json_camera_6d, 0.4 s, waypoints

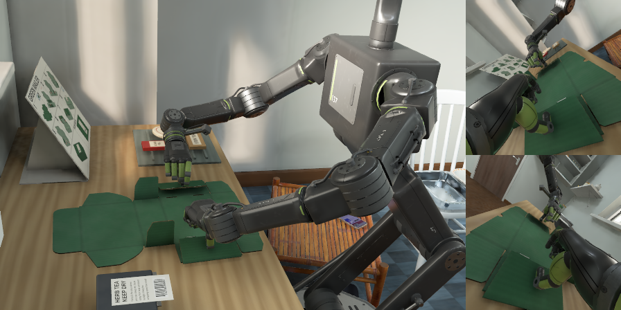R -138 94 1453, 3 100 1, 24 0 -97, 29, tips 16 16 107, 16 77 107, 6 44 75, -10 40 66, -21 39 60. L -72 188 1260, -22 65 73, 29 76 -58, 29, tips 16 -16 107, 16 -77 108, 6 -44 74, -10 -40 66, -22 -39 60. Base. Camera 739, 7 -90 -42
{"right": {"position": [-0.138, 0.094, 1.453], "rotation": [0.971, -0.036, 0.238, 0.238, 0.004, -0.971], "gripper": 0.029, "thumb": [0.016, 0.016, 0.107], "index": [0.016, 0.077, 0.107], "middle": [0.006, 0.044, 0.075], "ring": [-0.010, 0.040, 0.066], "little": [-0.021, 0.039, 0.060]}, "left": {"position": [-0.072, 0.188, 1.260], "rotation": [0.931, -0.089, 0.353, 0.293, 0.759, -0.582], "gripper": 0.029, "thumb": [0.016, -0.016, 0.107], "index": [0.016, -0.077, 0.108], "middle": [0.006, -0.044, 0.074], "ring": [-0.010, -0.040, 0.066], "little": [-0.022, -0.039, 0.060]}, "base": [0.000, 0.000, 0.000]}

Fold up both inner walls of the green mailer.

{"right": {"position": [-0.138, 0.107, 1.457], "rotation": [0.971, -0.036, 0.237, 0.237, 0.004, -0.971], "gripper": 0.029, "thumb": [0.016, 0.015, 0.107], "index": [0.016, 0.077, 0.108], "middle": [0.006, 0.044, 0.075], "ring": [-0.010, 0.040, 0.067], "little": [-0.021, 0.039, 0.060]}, "left": {"position": [-0.073, 0.200, 1.268], "rotation": [0.931, -0.089, 0.353, 0.293, 0.759, -0.581], "gripper": 0.030, "thumb": [0.017, -0.015, 0.106], "index": [0.016, -0.077, 0.108], "middle": [0.006, -0.044, 0.074], "ring": [-0.010, -0.040, 0.065], "little": [-0.021, -0.039, 0.059]}, "base": [0.000, 0.000, 0.000]}
